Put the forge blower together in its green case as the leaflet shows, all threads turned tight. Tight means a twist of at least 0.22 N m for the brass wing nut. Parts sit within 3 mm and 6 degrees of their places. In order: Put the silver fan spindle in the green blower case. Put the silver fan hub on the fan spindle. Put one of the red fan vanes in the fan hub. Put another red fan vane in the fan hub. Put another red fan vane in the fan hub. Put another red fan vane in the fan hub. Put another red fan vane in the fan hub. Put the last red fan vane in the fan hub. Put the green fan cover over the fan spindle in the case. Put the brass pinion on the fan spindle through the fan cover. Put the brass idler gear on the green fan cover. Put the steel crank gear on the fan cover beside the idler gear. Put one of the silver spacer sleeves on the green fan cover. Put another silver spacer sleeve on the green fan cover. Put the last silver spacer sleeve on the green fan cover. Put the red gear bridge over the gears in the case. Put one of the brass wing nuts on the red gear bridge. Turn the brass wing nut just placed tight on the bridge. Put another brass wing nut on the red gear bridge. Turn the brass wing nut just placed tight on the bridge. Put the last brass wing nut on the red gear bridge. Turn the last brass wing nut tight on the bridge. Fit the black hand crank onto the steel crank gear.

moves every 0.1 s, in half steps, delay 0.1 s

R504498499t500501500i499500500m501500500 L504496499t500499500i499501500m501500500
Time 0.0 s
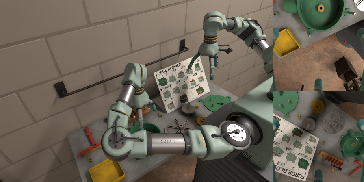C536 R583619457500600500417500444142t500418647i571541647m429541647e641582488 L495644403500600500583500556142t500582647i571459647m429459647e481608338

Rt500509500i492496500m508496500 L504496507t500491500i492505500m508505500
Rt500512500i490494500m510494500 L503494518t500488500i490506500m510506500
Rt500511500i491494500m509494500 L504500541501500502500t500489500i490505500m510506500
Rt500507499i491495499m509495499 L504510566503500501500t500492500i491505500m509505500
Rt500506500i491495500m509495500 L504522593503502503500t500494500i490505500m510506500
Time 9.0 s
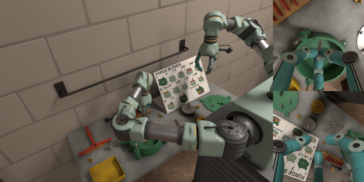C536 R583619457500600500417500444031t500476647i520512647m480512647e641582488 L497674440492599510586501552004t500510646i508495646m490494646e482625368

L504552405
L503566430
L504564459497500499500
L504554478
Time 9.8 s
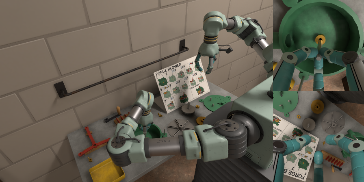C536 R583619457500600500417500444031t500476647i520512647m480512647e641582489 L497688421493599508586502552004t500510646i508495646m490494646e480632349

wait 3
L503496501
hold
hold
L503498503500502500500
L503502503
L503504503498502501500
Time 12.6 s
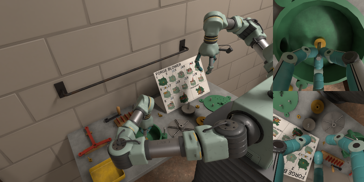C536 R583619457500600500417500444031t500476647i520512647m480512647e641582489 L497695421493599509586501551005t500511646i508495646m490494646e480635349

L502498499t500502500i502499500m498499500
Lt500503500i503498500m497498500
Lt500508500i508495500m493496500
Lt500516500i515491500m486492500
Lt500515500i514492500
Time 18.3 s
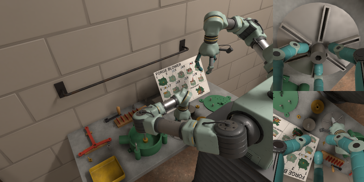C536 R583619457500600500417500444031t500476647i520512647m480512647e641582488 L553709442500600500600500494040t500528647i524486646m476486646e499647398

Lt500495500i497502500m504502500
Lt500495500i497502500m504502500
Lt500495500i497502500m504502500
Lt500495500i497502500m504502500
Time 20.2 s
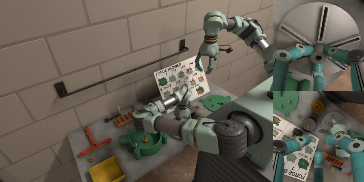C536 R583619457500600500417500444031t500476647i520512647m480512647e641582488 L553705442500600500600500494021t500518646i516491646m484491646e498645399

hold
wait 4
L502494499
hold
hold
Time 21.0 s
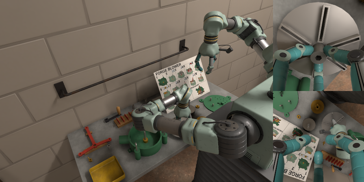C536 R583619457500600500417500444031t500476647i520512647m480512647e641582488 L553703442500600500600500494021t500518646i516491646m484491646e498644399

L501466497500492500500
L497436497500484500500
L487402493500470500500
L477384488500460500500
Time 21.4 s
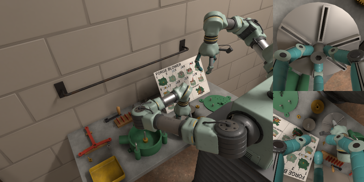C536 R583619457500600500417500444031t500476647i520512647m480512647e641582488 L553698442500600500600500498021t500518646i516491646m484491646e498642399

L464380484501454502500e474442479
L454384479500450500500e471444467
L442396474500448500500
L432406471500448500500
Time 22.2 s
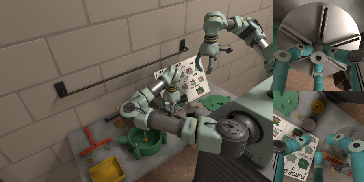C536 R583619457500600500417500444031t500476647i520512647m480512647e641582488 L534668435500600500587500549021t500518646i516491646m484491646e488624387

L371476448500468500500
L368502447
L373534448501492502500e479518393
L384558452
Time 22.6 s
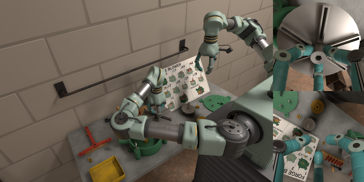C536 R583618457500600500417500444031t500476647i520512647m480512647e641582488 L514665428501600501577499564021t500518646i516491646m484491646e482620369

L408578462
L434586470
L461578483
L482562491
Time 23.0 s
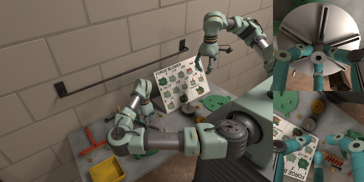C536 R583618457500600500417500444031t500476647i520512647m480512647e641582488 L499677422500600501576499564021t500518646i516491646m484491646e480626355

L494538495
hold
hold
hold
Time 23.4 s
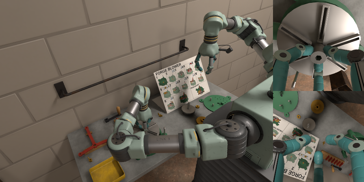C536 R583619457500600500417500444031t500476647i520512647m480512647e641582488 L497684421500600501577500564021t500518646i516491646m484491646e480630353

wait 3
L504494501
hold
hold
L504496501
L504498501500502500500
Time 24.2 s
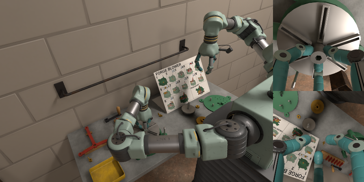C536 R583618457500600500417500444031t500476647i520512647m480512647e641582488 L497684421500600501577500564021t500518646i516491646m484491646e480630353

L504502499
L504506499i487509492m514508492
L504508499
L502508499
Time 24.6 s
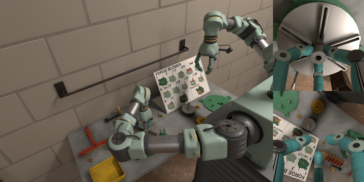C536 R583619457500600500417500444031t500476647i520512647m480512647e641582488 L497685421500600501577500564021t500518646i516491646m484491646e480631353

L502506499
L502506499
hold
hold
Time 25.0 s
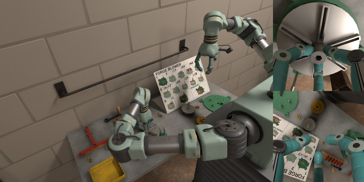C536 R583619457500600500417500444031t500476647i520512647m480512647e641582488 L497687421500600501577500564021t500518646i516491645m484491646e480632353

hold
hold
L504510499
L504524499
L502538499
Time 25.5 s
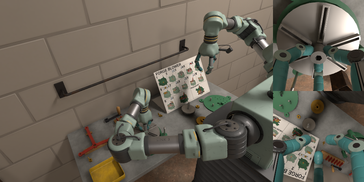C536 R583618457500600500417500444031t500476647i520512647m480512647e641582488 L497688421500600501577500564021t500518646i516491645m484491646e480632353

L502542499499500498500
L501544497
L501542497
L503536497
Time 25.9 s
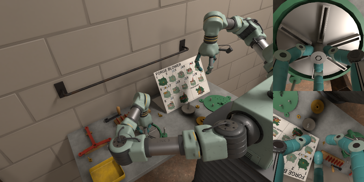C536 R583619457500600500417500444031t500476647i520512647m480512647e641582488 L497695421501600500577499564021t500518646i516491645m484491646e481635353

L502528499
L502522499
L502518499
L504512499
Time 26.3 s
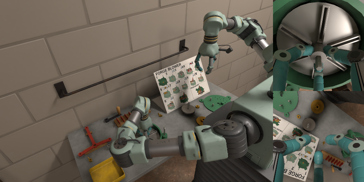C536 R583618457500600500417500444031t500476647i520512647m480512647e641582488 L497701421501600500577499564021t500518646i516491645m484491646e481638352

hold
hold
hold
L502498499t500491496i490507495m511506495
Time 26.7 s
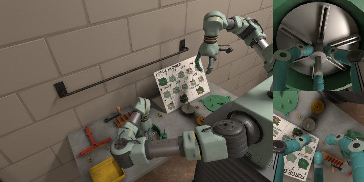C536 R583618457500600500417500444031t500476647i520512647m480512647e641582488 L497702421501600500577499564021t500518646i516491645m484491646e481639352

Lt500497499i496503499m504502499
Lt500501500i501500500m499500500
Lt500502500i502499500m498499500
L502498499t500503500i503499500m497499500
Lt500504500i503498500m497498500
Lt500508500i506496500m494496500
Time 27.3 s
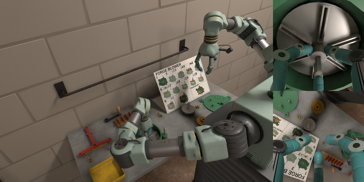C536 R583618457500600500417500444031t500476647i520512647m480512647e641582488 L497702421501600500577499564025t500520646i518490646m482490646e481639352

Lt500508501i507496501m492495501
Li507496501m492495501
Lt500501501i506496501
L504498499i505497501m496497501
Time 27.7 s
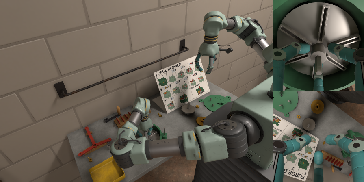C536 R583618457500600500417500444031t500476647i520512647m480512647e641582488 L497702421501600500577499564040t500529647i524487646m476486646e481639352

Lt500499500i503498501
L502494499t500496499i496503499m504503499
L502482499t500493497i490506497m509506497
L502462499
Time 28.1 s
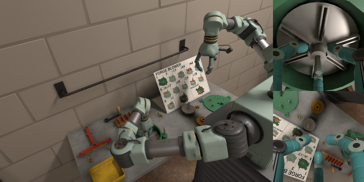C536 R583619457500600500417500444031t500476647i520512647m480512647e641582488 L497702421501600500577499564039t500526646i525486646m475486646e481639352

L507438502t500503501i502499501m498499501
L511420507m495497502
L522416516m495497502
L536424528
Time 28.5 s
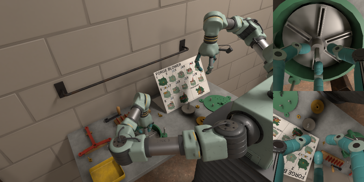C536 R583618457500600500417500444031t500476647i520512647m480512647e641582488 L498693422501600501577499564037t500527646i523487646m477487646e481636353

L554444546500500500500t500501500
L568464564
L574480584
L572488601e528506621
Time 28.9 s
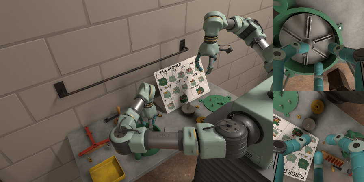C536 R583618457500600500417500444031t500476647i520512647m480512647e641582488 L506685429501600501577499564040t500528647i524486646m476486646e481631361

L559492616e539510632
L546494626e545504629
L532496630501500502500e552500626
L524498629
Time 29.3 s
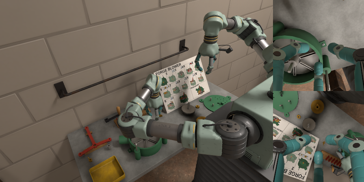C536 R583619457500600500417500444031t500476647i520512647m480512647e641582488 L515684447501600500577499564040t500528647i524486646m476486646e486632380

L518500616
L515504600
L511508576
L507510556
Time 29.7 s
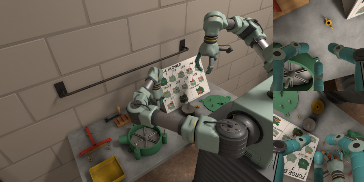C536 R583619457500600500417500444031t500476647i520512647m480512647e641582488 L517685465500600500577500564040t500528647i524486646m476486646e495631397

L504508532
hold
hold
hold
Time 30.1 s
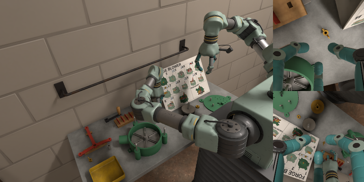C536 R583619457500600500417500444031t500476647i520512647m480512647e641582488 L518686471500600500577500564040t500528647i524486646m476486646e499631403

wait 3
L501498497
hold
hold
L499498498 B500503498
B500511494
B501524487
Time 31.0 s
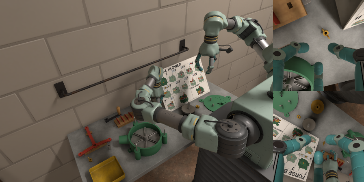C536 R583619457500600500417500445031t500476647i520512647m480512647e641582488 L518686471500600500577500563040t500528647i524486646m476486646e498631403

B501537481
B502548475
B502556470
B503563466
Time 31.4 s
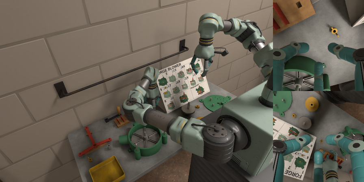C536 R574618450500600500414500450031t500476647i520512647m480512647e635582480 L510686469500600500581500559040t500528647i524486646m476486646e488632402

B503566465
B503566465
B503563466
B503559468
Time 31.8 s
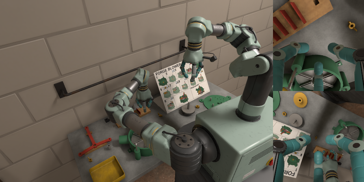C536 R559618441500600500409500459031t500476647i520512647m480512647e623582464 L497686466500600500586500550040t500528647i524486646m476486646e470631402

B502552472
B501542478
B501530484
B501517491
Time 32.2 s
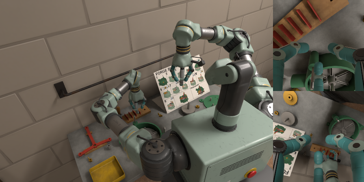C536 R546618435501600500406501466031t500476647i520512647m480512647e612582453 L487687464501600500590499544040t500528647i524486646m476486646e454631403

hold
hold
hold
hold
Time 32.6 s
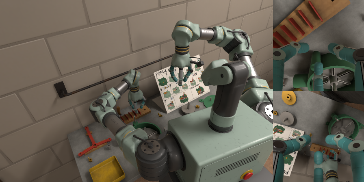C536 R546619435500600500406500467031t500476647i520512647m480512647e611582451 L487686465500600500590500543040t500528647i524486646m476486646e451631404

hold
hold
hold
hold
